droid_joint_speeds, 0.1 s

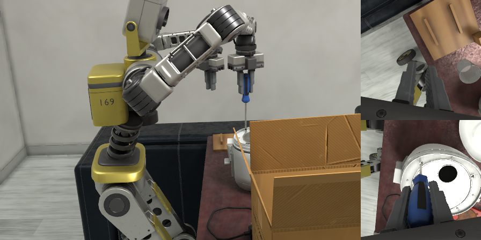R joints 128 2 -111 88 -48 77 144, 379 48 322, -3 -1 -100, 94 33 -3, 24. L joints 96 96 -87 127 96 -99 74, 291 391 243, -1 0 -100, 69 -73 0, 15. Torso joints 395. Base. Camera 128 -1618 817, 1 94 -33, 100 -4 -7

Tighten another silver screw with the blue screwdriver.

[-0.22, 0.07, 0.26, 0.00, -0.28, 0.19, -1.39, 1.00, -0.01, -0.01, -0.01, -0.01, -0.01, 0.01, 0.00, 0.87, 0.001, 0.000, 0.000, 0.00]
